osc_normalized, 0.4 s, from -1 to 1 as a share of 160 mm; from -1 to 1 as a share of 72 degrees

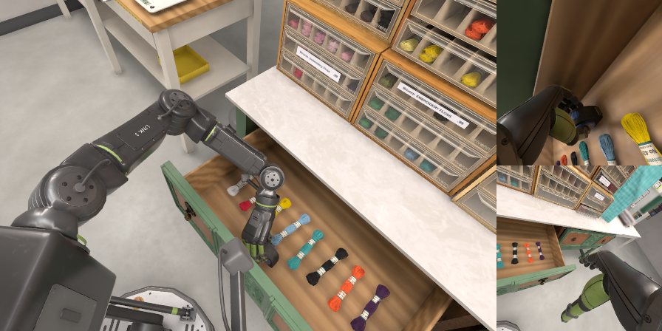R 426 10 448, 0 0 -100, 100 0 0, 96, tips 15 -12 123, 21 106 124, 4 106 125, -13 107 122, -28 104 102. L 386 299 46, 37 -30 -88, 63 77 0, 37, tips 15 -21 124, 21 -74 126, 4 -73 125, -13 -73 122, -27 -70 109. Camera 354 13 892, -3 56 -83, 100 8 2

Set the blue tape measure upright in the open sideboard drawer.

[0.000, 0.000, 0.000, 0.000, 0.000, 0.000, -1.00, 0.000, 0.000, 0.000, 0.000, 0.000, 0.000, 0.000, 0.000, 0.000, 0.000, 0.000, 0.000, 0.000, 0.000, 0.000, -0.003, 0.004, 0.030, 0.000, 0.000, 0.000, -0.06, -0.001, 0.013, 0.000, -0.001, -0.011, 0.000, 0.000, -0.016, 0.000, 0.000, -0.028, 0.000, 0.000, -0.039, 0.000]
